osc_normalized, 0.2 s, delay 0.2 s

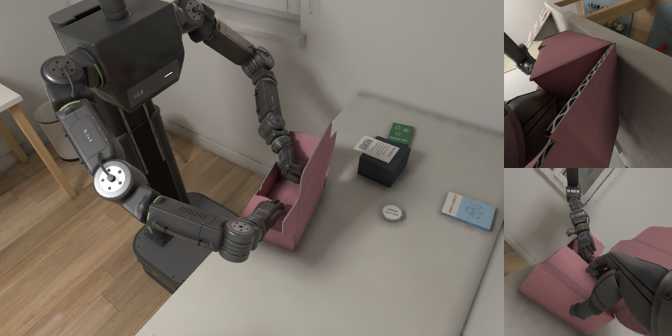R 577 -93 884, -6 36 -93, -15 92 36, 61, tips 13 2 104, 18 76 105, 3 76 105, -10 77 102, -23 75 92. L 568 120 847, 90 19 -40, -20 98 3, 0, tips 14 -35 104, 21 -45 105, 6 -44 105, -9 -36 47, -18 -35 43. Base. Camera 954 -533 1665, -48 52 -71, 79 61 -9

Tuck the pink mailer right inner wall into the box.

[0.001, 0.010, -0.057, -0.136, -0.023, 0.005, -0.48, -0.001, 0.009, 0.000, 0.000, -0.008, 0.000, 0.004, -0.007, -0.004, 0.000, -0.014, 0.000, 0.002, -0.007, 0.001, 0.000, 0.000, 0.000, 0.000, 0.000, 0.000, 1.00, 0.000, 0.000, 0.000, 0.000, 0.000, 0.000, 0.000, 0.000, 0.000, 0.000, 0.000, 0.000, 0.000, 0.000, 0.000, 0.000, 0.000, 0.000]
